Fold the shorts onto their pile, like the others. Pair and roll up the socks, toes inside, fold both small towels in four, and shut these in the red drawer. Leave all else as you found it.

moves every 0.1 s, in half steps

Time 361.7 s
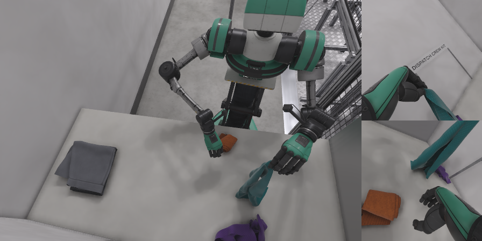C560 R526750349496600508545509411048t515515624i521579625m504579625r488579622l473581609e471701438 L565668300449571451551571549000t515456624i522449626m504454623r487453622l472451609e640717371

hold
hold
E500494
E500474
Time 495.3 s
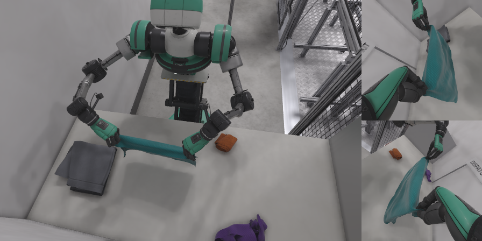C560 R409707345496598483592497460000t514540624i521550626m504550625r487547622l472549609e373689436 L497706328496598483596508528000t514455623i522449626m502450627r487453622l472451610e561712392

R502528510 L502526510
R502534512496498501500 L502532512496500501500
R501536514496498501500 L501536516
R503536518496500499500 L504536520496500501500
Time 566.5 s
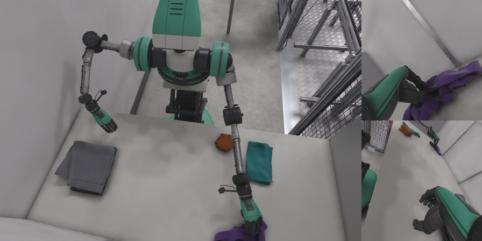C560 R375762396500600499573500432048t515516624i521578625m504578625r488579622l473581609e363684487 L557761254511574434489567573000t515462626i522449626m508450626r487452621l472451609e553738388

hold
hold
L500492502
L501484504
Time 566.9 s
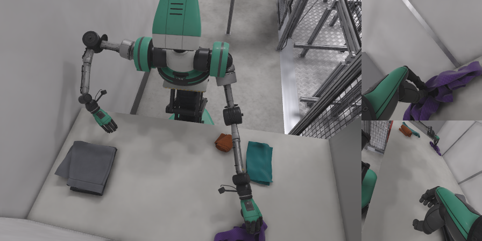C560 R375762396500600499573500432048t515516624i521578625m504578625r488579622l473581609e363684487 L557761254511574434489567573000t515462626i521449626m508450626r487452621l472451609e553738388

L501476506
L502470508
L500466508
L500466508
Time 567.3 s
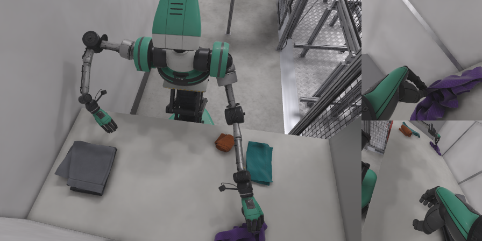C560 R375762396500600499573500432048t515516624i521578625m504578625r488579622l473581609e363684487 L558755255511574434489567573000t515462626i521449626m508449626r487452621l472451609e556739390

L500470508e520500506
L499474506
L501478504
L498484502
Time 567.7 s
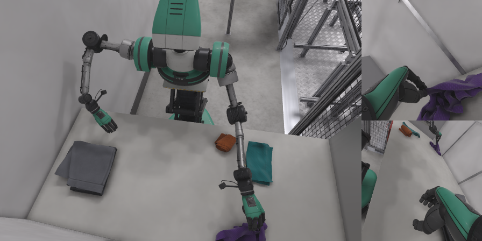C560 R375762396500600499573500432048t515516624i521578625m504578625r488579622l473581609e363684487 L557750257511574434489567573000t514462625i521449626m509449627r487452621l472451609e559739391

L500492502
hold
hold
hold
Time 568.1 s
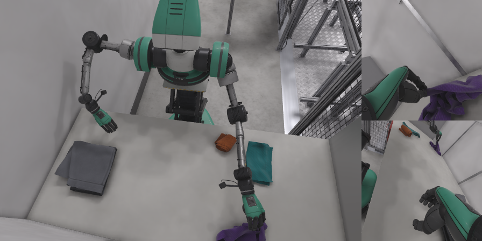C560 R375762396500600499573500432048t515516624i521578625m504578625r488579622l473581609e363684487 L557749257511574434489567573000t514461625i521449626m509449627r487452621l472451609e560739391

hold
hold
R500496502 L500496500
R500488502e500494502 L500486500498500500500e494492501
R500474500e499484504 L500470502i497525487e488476502
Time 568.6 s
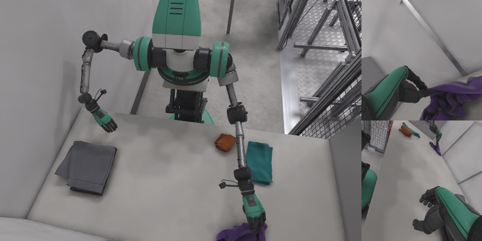C560 R375761396500600500573500432048t515516624i521578625m504578625r488579622l473581609e363684488 L557747257511574433489567573000t514461625i521449626m509449627r487452621l472451609e559738391

R500462500e499474504 L500456502e482456503
R500452502e499466506 L498448502e482446501
R500444502e500462508 L500442502e486444501
R500448500e499464506 L500450502e488446502
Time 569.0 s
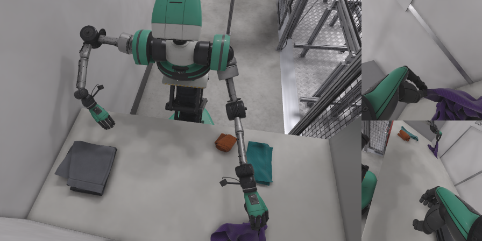C560 R375750396500600499573500432048t515516624i521578625m504578625r488579622l473581609e363677489 L557735257511574433489568573000t514461625i521449626m509449627r487452621l472451609e556728391

R500456500e499464504 L502456500e490446502
R500460500e498466502 L500460500e490448502
R500460500e498466502 L498462500e490448502
R500458500e498466502 L498462500e490446502
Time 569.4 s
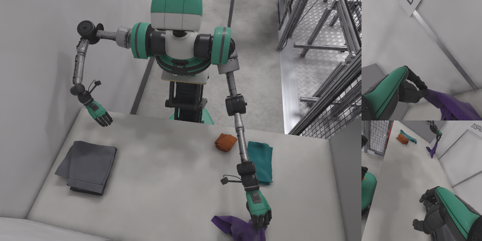C560 R375741396500600499573500432048t515516624i521578625m504578625r488579622l473581609e363670489 L557727257511574433489567573000t514461625i521449626m509449627r487452621l472451609e554717391

R500458500e498464502 L500460500e490446502
R500458500e500464502 L502458500e492446502
R502460500e500464502 L500460500e492448502
R502462500e500464500 L500462500e492448502
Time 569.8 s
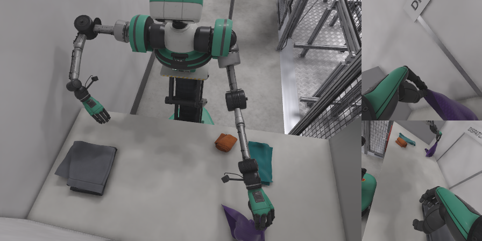C560 R375733396500600499573500431048t515516624i521578625m504578625r488579622l473581609e363662490 L557719257511574433489568573000t514461625i522449626m509449627r487452621l472451609e553706391

R500462500e500462500 L500462500e492448502
R498460500e500462500 L500462500e492448500
R500460500e500462500 L500462500e492448500
R500464500e500464498 L500468502e490450500
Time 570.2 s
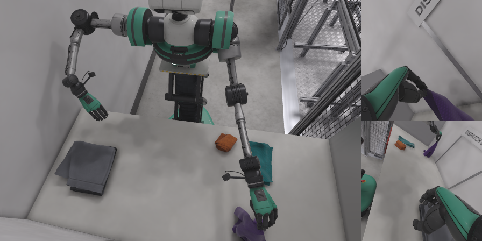C560 R375725396500600499573500432048t515516624i521578625m504578625r488579622l473581609e363655490 L557711257511574433489568573000t515461625i522449626m509448627r487452621l472451609e551695391

R500474500e499466496 L500476502e490452500
R500488500 L500488500e492470500
hold
hold
